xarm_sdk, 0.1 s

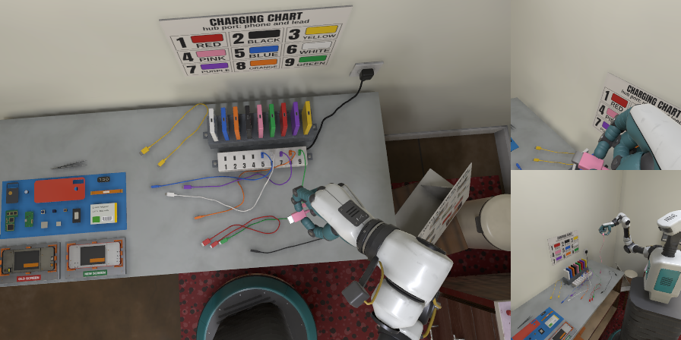R 446 -256 1384, 17 45 -87, 96 13 25, 4, tips 18 33 106, 18 60 108, 6 44 65, -10 42 58, -21 41 53. Base. Camera 434 -174 2091, 16 -5 -99, -34 -94 -1
arm.set_servo_cartesian([446.1, -255.8, 1384.1, 163.8, -24.3, 104.7])
arm.set_gripper_position(39)
arm.move_thumb(18.1, 32.7, 106.4)
arm.move_index(18.0, 59.7, 108.2)
arm.move_middle(6.1, 44.5, 65.0)
arm.move_ring(-10.2, 42.2, 58.3)
arm.move_little(-21.4, 40.6, 53.0)
base.move(0.0, 0.0, 0.0)

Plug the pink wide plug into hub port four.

arm.set_servo_cartesian([446.1, -255.9, 1384.3, 163.8, -24.3, 104.7])
arm.set_gripper_position(0)
arm.move_thumb(18.2, 35.8, 104.4)
arm.move_index(18.6, 55.0, 105.9)
arm.move_middle(6.0, 44.5, 65.1)
arm.move_ring(-10.3, 42.6, 58.2)
arm.move_little(-20.9, 40.6, 53.1)
base.move(-0.2, -0.1, 0.0)
